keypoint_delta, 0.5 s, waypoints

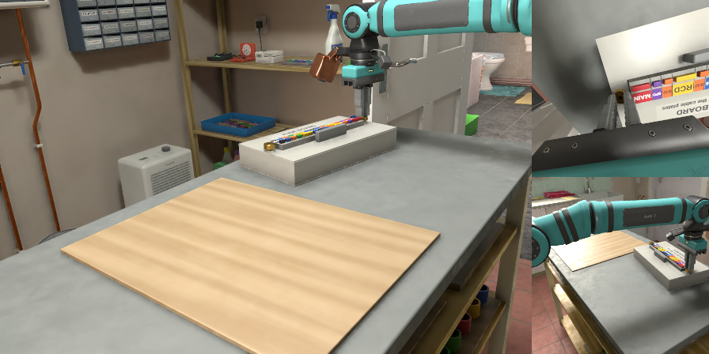R 234 291 1214, 0 100 0, -78 0 -63, 13. Base. Camera 377, -2 35 94, 100 6 0

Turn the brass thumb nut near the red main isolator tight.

R500504500498499465499499534 B500500500
